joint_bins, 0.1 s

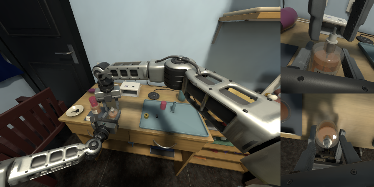R joints 94 3 -100 62 -82 83 -118, 517 13 853, 0 0 -100, -7 -100 0, 48. L joints 57 31 -101 100 -46 -53 -67, 525 9 807, 89 -45 -6, -45 -89 0, 55. Torso joints 325. Base. Head -17 36. Camera 123 -26 1213, 77 -24 -59, -29 -96 0

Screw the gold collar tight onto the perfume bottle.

132 131 129 133 130 131 140 112 128 128 128 128 128 128 128 105 128 128 128 128 128 128
